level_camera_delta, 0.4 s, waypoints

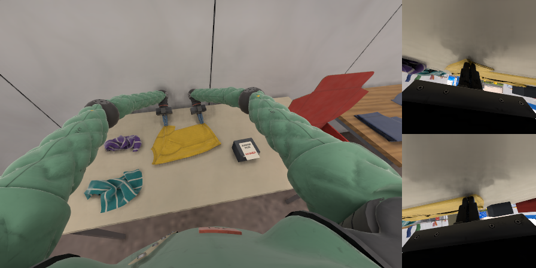R 7 698 715, 28 66 -70, 93 0 37, 2. L -255 698 692, 13 66 -74, 99 -1 16, 3. Base. Head -9 49. Camera 715, 0 76 65, 100 0 0

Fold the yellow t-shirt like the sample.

R501500499502500501501 L500500500501500500501 B500500500 E502499
